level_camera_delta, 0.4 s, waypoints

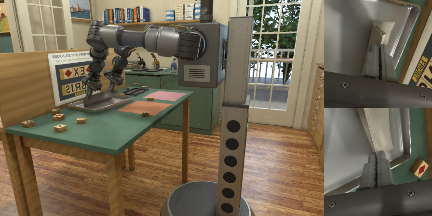R -344 306 1484, -40 88 24, -76 -47 44, 2. L -439 306 1319, -40 88 23, -76 -47 45, 2. Base. Camera 384, 0 28 96, 100 1 0

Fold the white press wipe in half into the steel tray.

R517516490500500500498 L518516490500500500498 B500500500
